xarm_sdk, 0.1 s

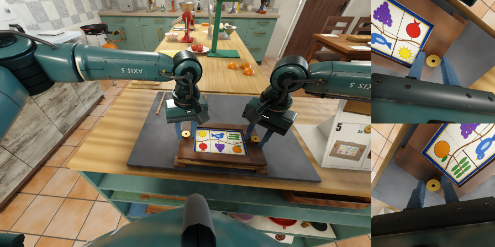R 416 -191 61, 0 0 -100, 61 80 0, 34. L 425 23 63, 0 0 -100, -26 97 0, 34. Base. Camera 112 5 404, 72 4 -69, 6 -100 0
right.set_servo_cartesian([416.1, -191.0, 61.4, 179.8, 0.1, 142.7])
right.set_gripper_position(260)
left.set_servo_cartesian([425.1, 22.5, 63.4, 179.9, -0.1, -165.1])
left.set_gripper_position(263)
base.move(0.0, 0.0, 0.0)

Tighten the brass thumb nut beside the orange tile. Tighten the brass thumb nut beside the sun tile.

right.set_servo_cartesian([416.1, -192.0, 61.4, 179.8, 0.1, 172.7])
left.set_servo_cartesian([425.3, 22.5, 63.2, 179.9, -0.1, -135.6])
base.move(-0.1, -0.2, 0.0)
